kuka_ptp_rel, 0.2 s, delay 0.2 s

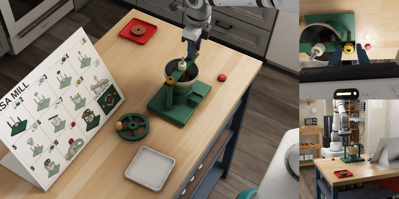R joints 11 14 103 0 63 168, 533 -89 175, 0 1 -100, 1 -100 -1, 35. Torso joints 442. Base. Camera 142 834 1116, 33 -55 -77, -86 -52 0

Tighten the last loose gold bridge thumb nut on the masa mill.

PTP_REL {A1 0.04, A2 0.13, A3 -0.26, A4 0.24, A5 0.45, A6 -23.98}
